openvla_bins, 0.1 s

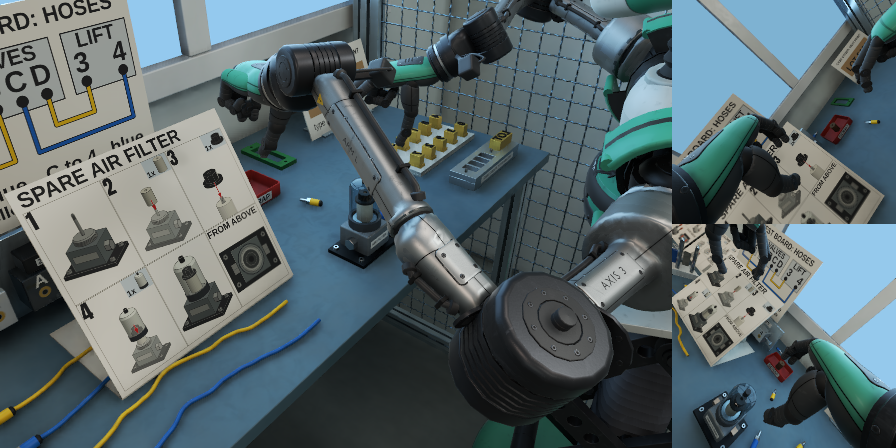R 61 -156 946, -32 77 55, -93 -36 -3, 80, tips 15 -1 124, 24 94 125, 6 95 125, -10 40 64, -22 39 58. L -107 -126 783, -30 59 75, 39 80 -46, 50, tips 15 -14 125, 23 -79 126, 6 -79 125, -10 -40 66, -21 -39 59. Base. Camera 627, -1 -83 -56

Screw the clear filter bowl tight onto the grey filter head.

129 125 129 129 121 131 215 128 128 128 128 128 128 128 128 128 128 128 129 128 128 128 128 128 128 128 128 128 133 128 128 128 128 128 128 128 128 128 128 128 128 128 128 128 128 128 128
